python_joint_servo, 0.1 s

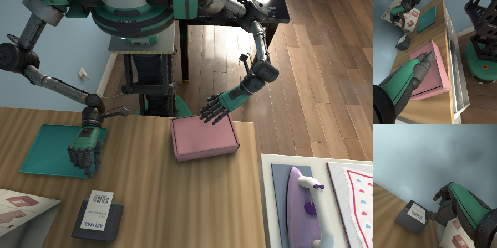R joints 58 41 -84 108 -32 -65 98, 586 -74 964, 76 4 -65, 65 4 76, 21, tips 15 22 125, 15 72 125, 6 43 74, -10 40 66, -21 39 60. L joints -30 54 32 118 92 -82 -63, 310 362 897, -2 3 -100, -36 93 4, 30, tips 55 -104 74, 27 -144 96, 4 -153 102, -18 -145 97, -40 -122 85. Torso joints 293. Base. Camera 730 230 1551, -47 -3 -88, -3 100 -2
right.servo_j([1.009, 0.716, -1.461, 1.888, -0.558, -1.127, 1.703])
right.gripper.move(0.021)
right.move_thumb(0.015, 0.022, 0.125)
right.move_index(0.015, 0.072, 0.125)
right.move_middle(0.006, 0.043, 0.074)
right.move_ring(-0.010, 0.040, 0.066)
right.move_little(-0.021, 0.039, 0.060)
left.servo_j([-0.516, 0.936, 0.563, 2.060, 1.603, -1.431, -1.103])
left.gripper.move(0.030)
left.move_thumb(0.055, -0.104, 0.074)
left.move_index(0.027, -0.144, 0.096)
left.move_middle(0.004, -0.153, 0.102)
left.move_ring(-0.018, -0.145, 0.097)
left.move_little(-0.040, -0.122, 0.085)
torso.move(0.293)
base.move(0.000, 0.000, 0.000)

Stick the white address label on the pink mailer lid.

right.move_middle(0.006, 0.044, 0.074)
left.servo_j([-0.513, 0.939, 0.567, 2.062, 1.607, -1.436, -1.097])
left.gripper.move(0.029)
left.move_thumb(0.055, -0.103, 0.074)
left.move_index(0.027, -0.144, 0.097)
base.move(0.000, 0.000, -0.001)
